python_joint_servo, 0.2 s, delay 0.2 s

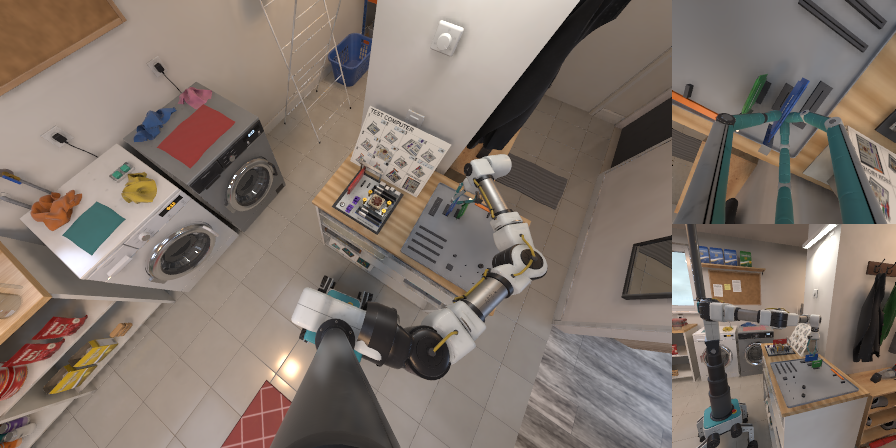R joints 85 40 -91 69 87 -83 -49, 705 -341 91, 2 0 -100, 21 98 1, 1, tips 0 -10 198, 3 4 199, -5 4 198. Torso joints 426. Base. Camera 38 11 1065, 33 14 -93, 37 -93 -1
arm.servo_j([1.480, 0.691, -1.587, 1.196, 1.515, -1.448, -0.853])
arm.gripper.move(0.001)
arm.move_thumb(0.000, -0.010, 0.198)
arm.move_index(0.003, 0.004, 0.199)
arm.move_middle(-0.005, 0.004, 0.198)
torso.move(0.426)
base.move(0.000, 0.000, 0.000)

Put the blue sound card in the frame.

arm.servo_j([1.560, 0.609, -1.598, 1.334, 1.538, -1.515, -0.636])
arm.gripper.move(0.033)
arm.move_thumb(0.000, 0.014, 0.188)
arm.move_index(-0.024, -0.014, 0.183)
arm.move_middle(0.023, -0.014, 0.183)
